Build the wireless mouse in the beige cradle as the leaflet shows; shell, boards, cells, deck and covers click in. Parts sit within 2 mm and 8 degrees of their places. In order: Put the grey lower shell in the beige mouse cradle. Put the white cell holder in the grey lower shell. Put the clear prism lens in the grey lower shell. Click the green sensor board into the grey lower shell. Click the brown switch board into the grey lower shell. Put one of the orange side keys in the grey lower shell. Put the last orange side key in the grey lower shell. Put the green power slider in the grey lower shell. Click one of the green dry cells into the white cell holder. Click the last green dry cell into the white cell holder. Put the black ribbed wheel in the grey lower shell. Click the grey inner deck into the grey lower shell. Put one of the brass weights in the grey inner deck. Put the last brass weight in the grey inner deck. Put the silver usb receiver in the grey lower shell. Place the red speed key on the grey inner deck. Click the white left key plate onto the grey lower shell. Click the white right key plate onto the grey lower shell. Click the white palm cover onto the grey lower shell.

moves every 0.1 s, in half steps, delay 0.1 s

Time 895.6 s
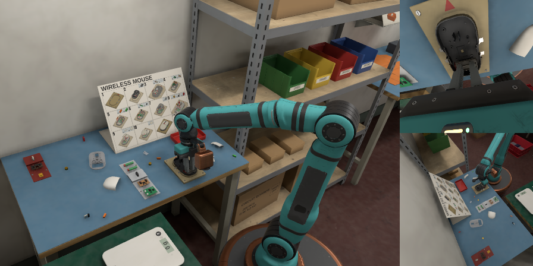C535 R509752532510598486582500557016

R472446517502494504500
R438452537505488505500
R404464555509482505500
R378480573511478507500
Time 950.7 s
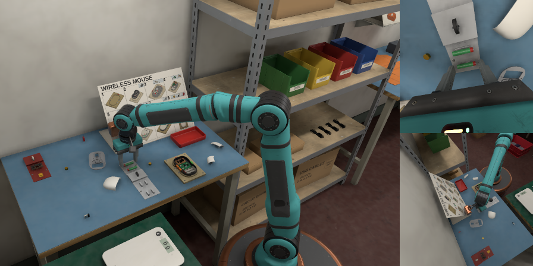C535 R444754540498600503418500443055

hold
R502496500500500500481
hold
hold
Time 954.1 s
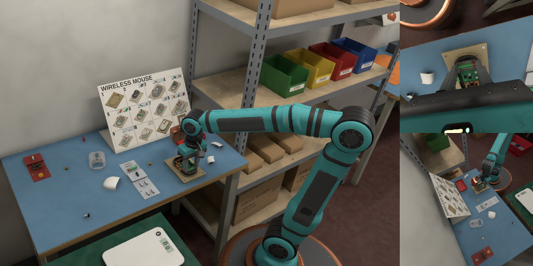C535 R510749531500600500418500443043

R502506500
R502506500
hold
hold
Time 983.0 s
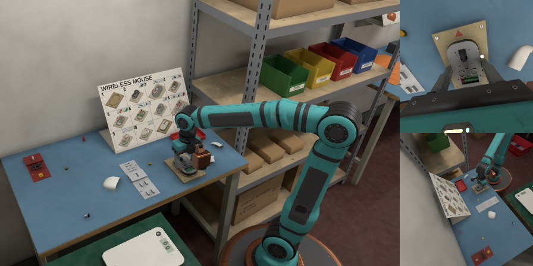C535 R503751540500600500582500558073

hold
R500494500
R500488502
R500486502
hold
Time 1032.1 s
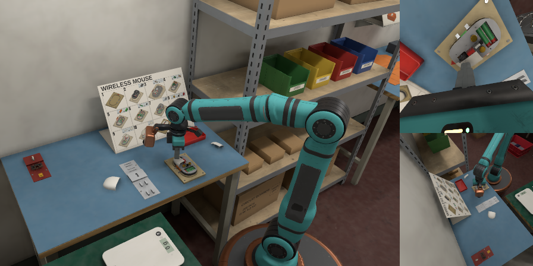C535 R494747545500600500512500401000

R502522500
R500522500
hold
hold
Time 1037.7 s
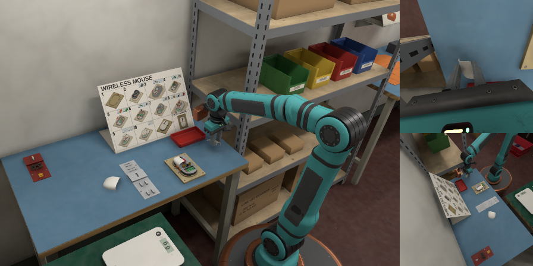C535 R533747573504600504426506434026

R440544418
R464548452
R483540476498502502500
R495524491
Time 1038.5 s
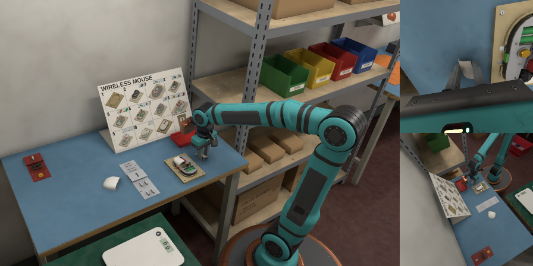C535 R523756559504600503425505434026

R502500500500500500515
hold
hold
hold
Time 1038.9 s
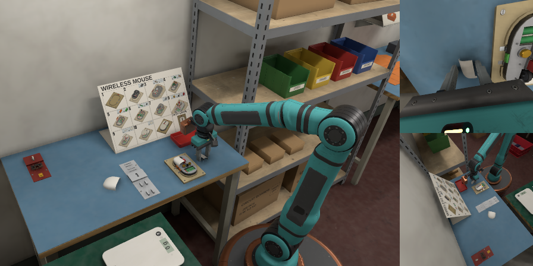C535 R523756559504600503425505434041

R502494500
R502478500
R502456500
R502434498
R500422498500504500500
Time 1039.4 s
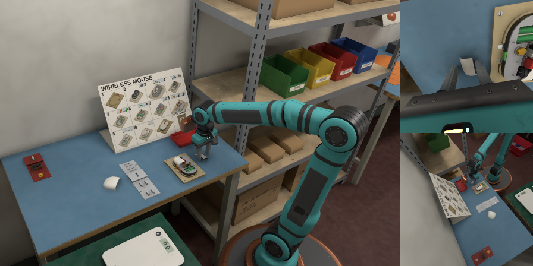C535 R523753559504600503425505434041

R500432500500520502500
R498448504498542502500
R501470506498574502500
R499482508498598504537
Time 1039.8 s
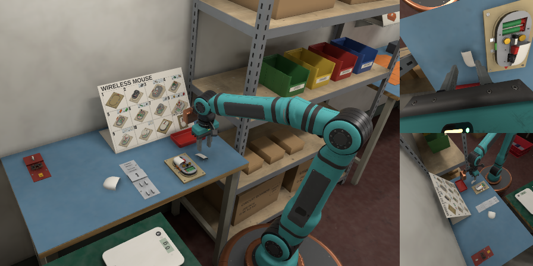C535 R523742560503600502417504445041

R499494508498614504500
R497504508499614506500
R497518508500600504500
R499530508500578504500
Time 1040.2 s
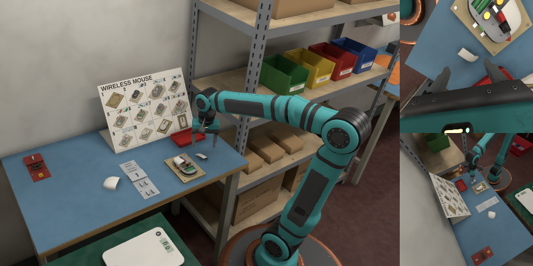C535 R523742562501600500401501512078

R500532504500548502500
R500528502500524502500
R500518500
R500510500
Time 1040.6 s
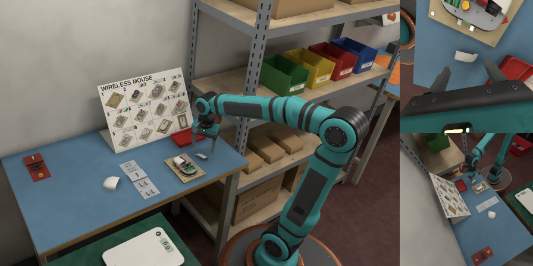C535 R522747562500600500406500533078

R502504498
R502500498
hold
hold
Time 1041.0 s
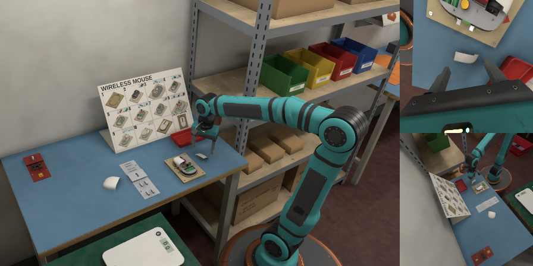C535 R522748562500600500406500533078

R500512496500504500500
R497524494500506500500
R499540494
R500544496
R502538498
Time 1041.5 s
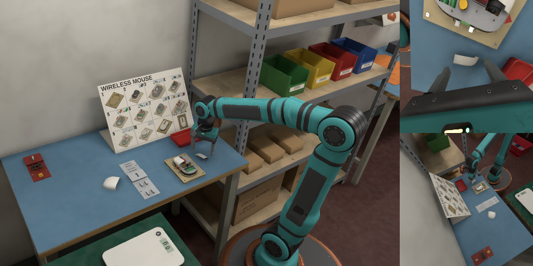C535 R522752562500600500406500535078

R502528498
hold
hold
hold
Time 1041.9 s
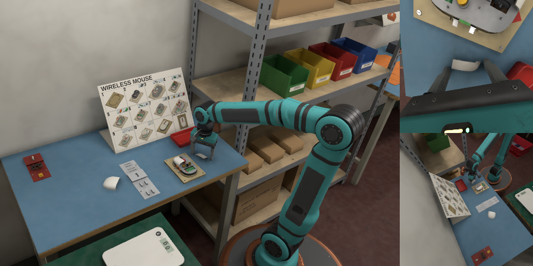C535 R522757562500600500406500535078

R500500500500500500497
hold
R500500500500500500497
hold
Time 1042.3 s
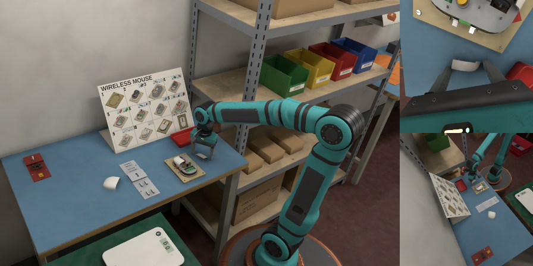C535 R522757562500600500406500535072

R502500500500500500497
hold
R502500500500500500497
hold
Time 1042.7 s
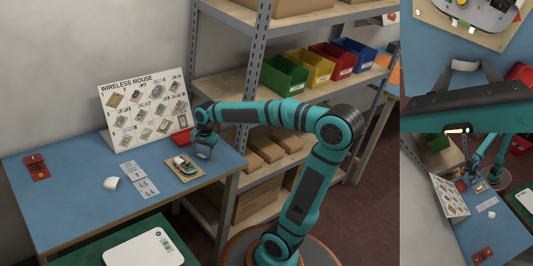C535 R522757562500600500406500535067

R502500498500502500497
hold
hold
hold
R502482498
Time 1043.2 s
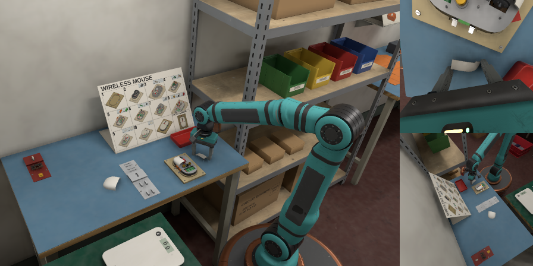C535 R522757562500600500407500536066

R500462496
R487430489
R471410479500504500500
R443420458500508500500
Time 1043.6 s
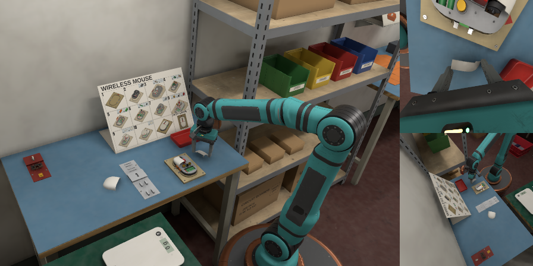C535 R520748560500600500407500537066

R421446443500512500500
R414480437500512500500
R423502444500510500500
R449514462
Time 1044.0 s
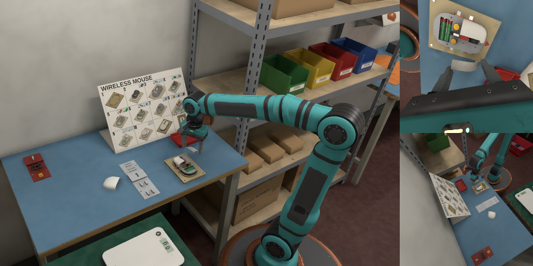C535 R507742551501600501410500543066

R473518479
hold
R502506498
hold
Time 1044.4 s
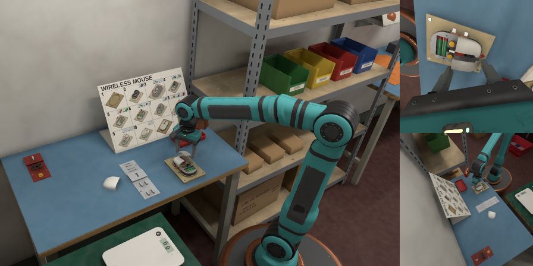C535 R504744549501600500410500544066

R502500500
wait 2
R502502500
R502506500
R502512500
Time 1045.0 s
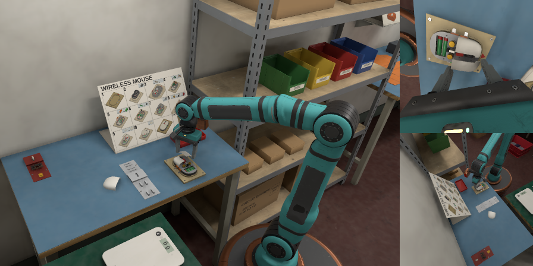C535 R504745549500600500410500544066

R500514498
R500516498
R500516498
R502514500
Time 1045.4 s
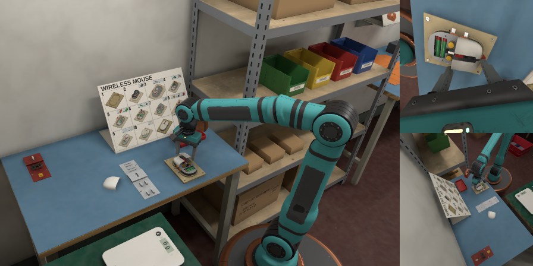C535 R504748549500600500410500544066

R502512500
hold
hold
hold
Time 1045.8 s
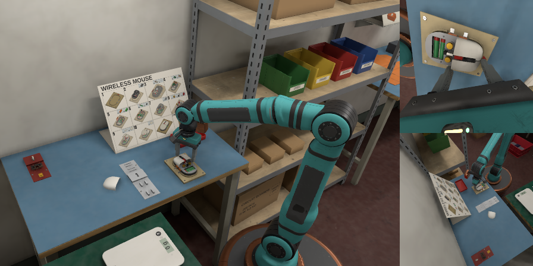C535 R504749549500600500410500544066

hold
R502502498498500500505
hold
hold
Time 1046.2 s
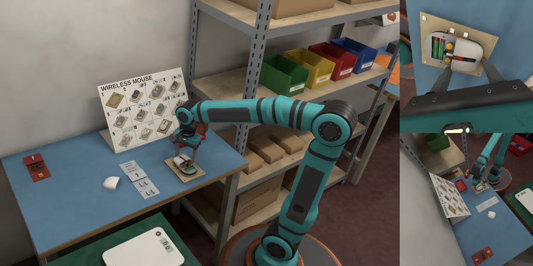C535 R504750549500600500410500544071

R502498500
R502488500
R502472500
R498462500
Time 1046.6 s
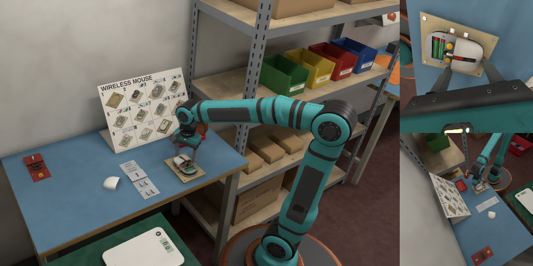C535 R504749549500600500410500544071

R493466505
R489478507
hold
hold
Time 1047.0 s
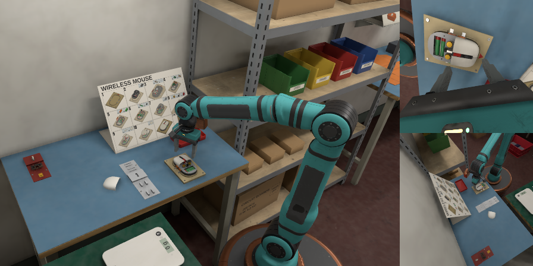C535 R502744550500600500410500544071

R500496500502500500500
hold
hold
R502498500500500500460
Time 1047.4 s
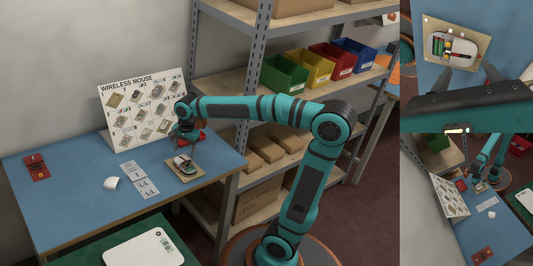C535 R502744550500600500410500544071

R502498500500500500460
R502498500500500500460
R502498498500500500460
R502498498500500500469
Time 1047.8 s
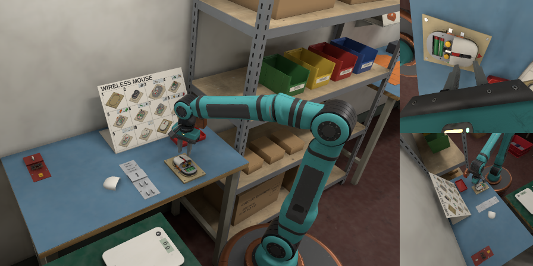C535 R502744550500600500410500544025

hold
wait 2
R502500500
R502506500
R502514500
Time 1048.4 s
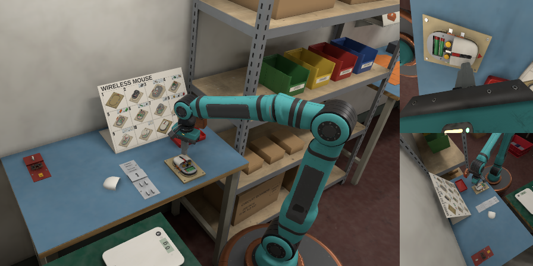C535 R502744550500600500410500544000

R500520500
R500522500
R502520500
R502522498
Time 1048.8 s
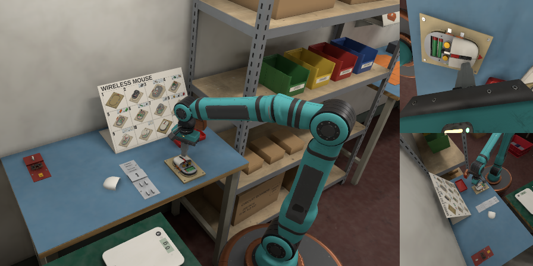C535 R502747550500600500410500544000

hold
R502520500
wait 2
R502502500
R500486498
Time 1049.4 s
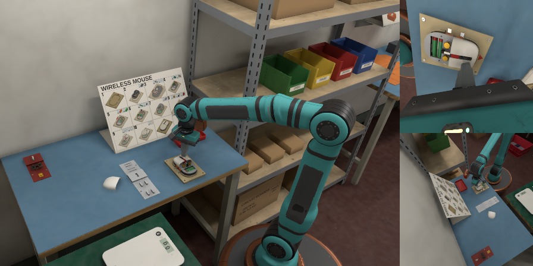C535 R502747550500600499410500544000

R491472491502492500500
R474462483502478502500
R441462463500450502500
R407472442500422500500
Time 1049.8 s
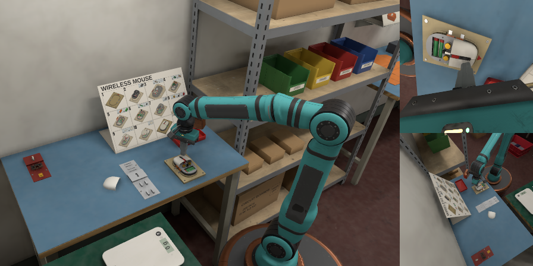C535 R500743549500600500407500537000

R379486425500402500500
R366492419500392500540
R361496415500388500540
R361498415498386500540
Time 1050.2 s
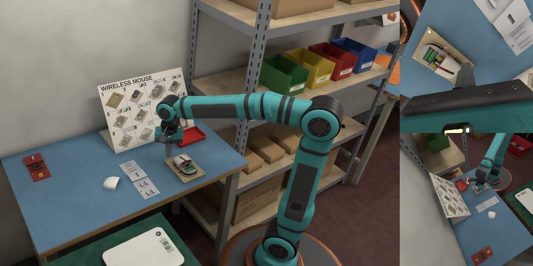C535 R480741537501600501401501484019

R361498413498386502540
R361498415498386502530
R363500415498386502500
R366506419498390500500
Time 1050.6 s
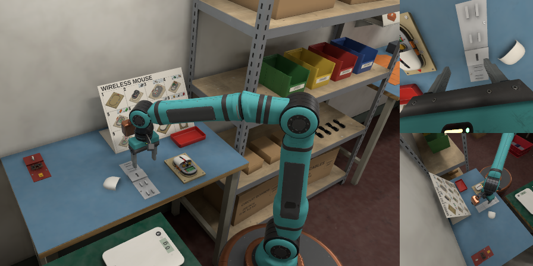C535 R457741523501600501432501427079

R383520429498404500500
R405530443498422502500
R442532465498452502500
R472524483498476502500
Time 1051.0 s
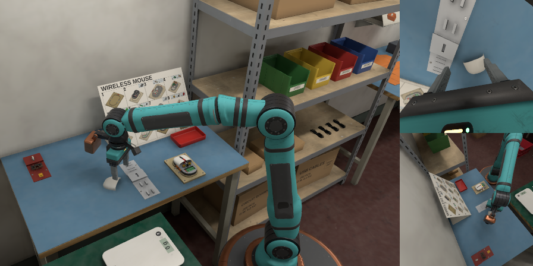C535 R439744513501600501475501403079

R493516495
hold
hold
hold
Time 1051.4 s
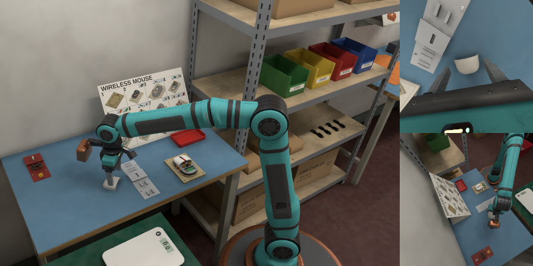C535 R436747510500600500486500401079

hold
R502498502
hold
R502498504
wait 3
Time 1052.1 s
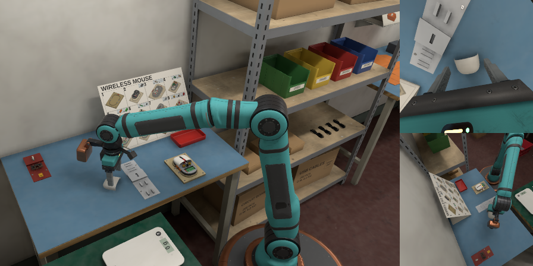C535 R436748511500600500485500401079

R502510500500498500500
R502522500500496500500
R500536500
R500542502
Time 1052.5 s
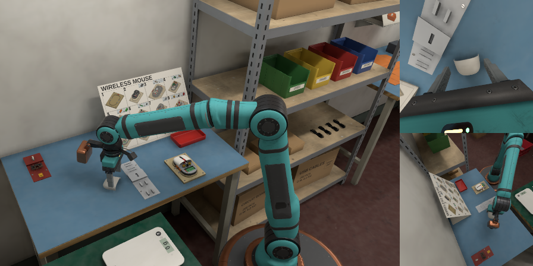C535 R436750511500600500487500401079

R502536502
R502524502
R504510500
hold
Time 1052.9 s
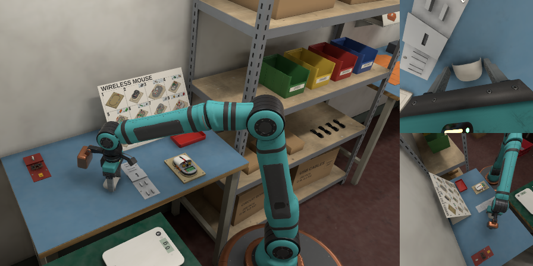C535 R435756511501600500487500401079

R502498500
hold
R502496502500498502492
hold
R502496500500500500492
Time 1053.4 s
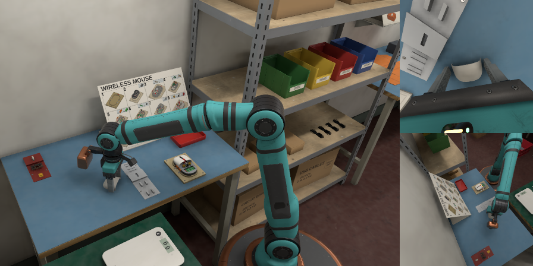C535 R435756511500600500487500401071

R502498500500500500500
R502498500500500500492
hold
hold
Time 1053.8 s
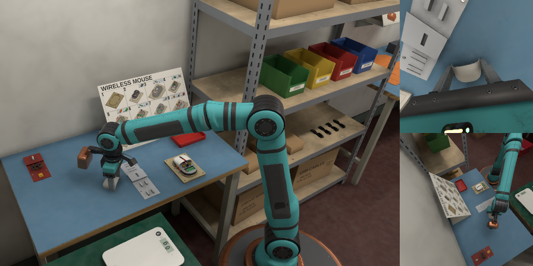C535 R435756511500600500488500401062

R502496502500500500492
hold
R502498500500500500492
R502498500
hold
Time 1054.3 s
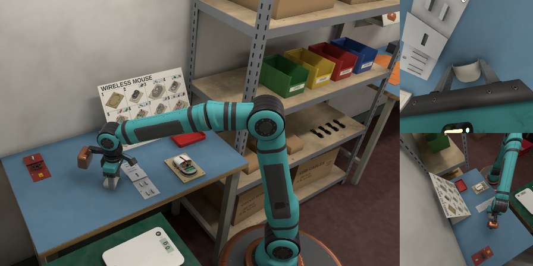C535 R435756511500600500488500401060

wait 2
R502478502
R506458501500496500500
R521428508500482500500
R542414515500462500500
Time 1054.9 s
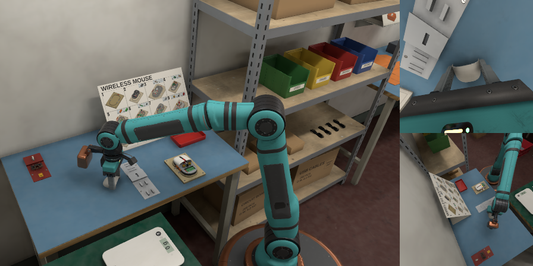C535 R436753511500600500489500401060

R572424528500436500500
R597444535500414500500
R614472543500398500500
R622486544500390500500
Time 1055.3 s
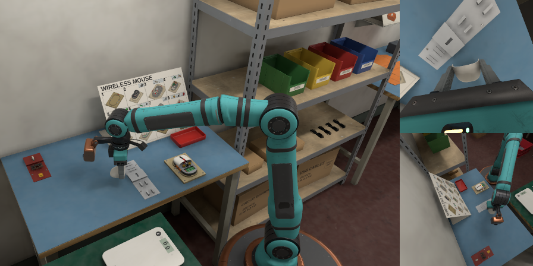C535 R447741515500600500526501403060

R624496546500386498500
R624498546500386498500
R622498546500386498500
R622498544500386500500
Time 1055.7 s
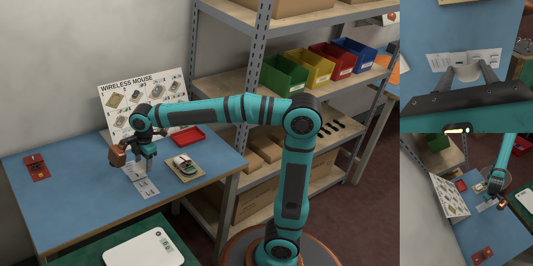C535 R467741523500600500580500439060

R622496544502386500500
R622498544502388500500
R622498544502388498500
R618502543502392498500
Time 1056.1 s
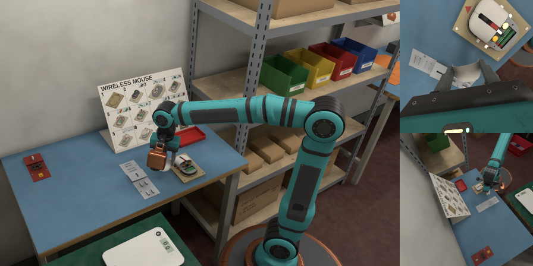C535 R487741530499600500600501501060

R603506538502404498500
R584512531502424498500
R553516520500452498500
R527516511500476498500
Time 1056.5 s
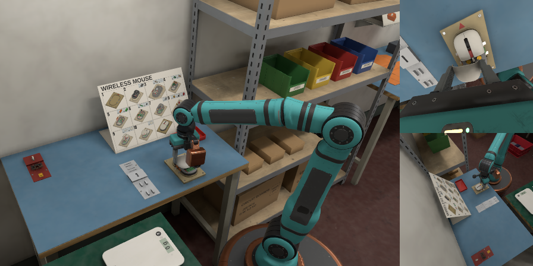C535 R504742536499600500586501552060

hold
hold
hold
hold
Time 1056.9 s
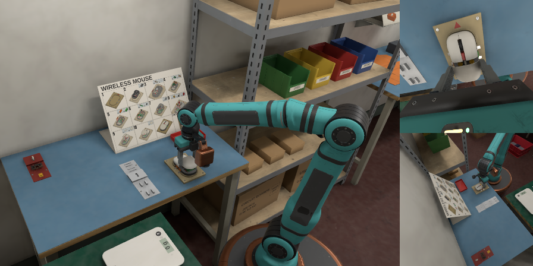C535 R506744537500600500582500557062

hold
hold
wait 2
R500498496
hold
